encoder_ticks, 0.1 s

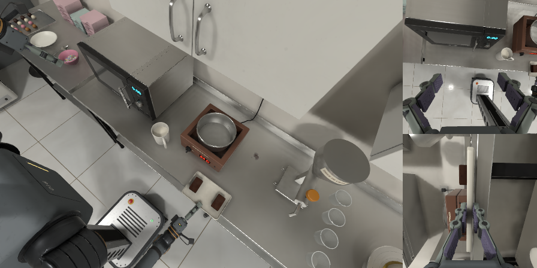R joints -38 18 89 29 39 81, 376 -349 891, 99 -14 -1, -1 0 -100, 10. L joints 40 102 126 110 -94 -138, 387 338 1376, 43 -3 -90, 9 -99 8, 106. Torso joints 840. Camera 262 -368 1860, 40 23 -89, 60 -79 7
1614,2248,3056,2384,2496,2973,10,2506,3209,3485,3294,981,483,106,840

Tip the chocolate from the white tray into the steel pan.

1585,2267,3113,2433,2471,2929,0,2509,3202,3486,3290,974,485,106,841
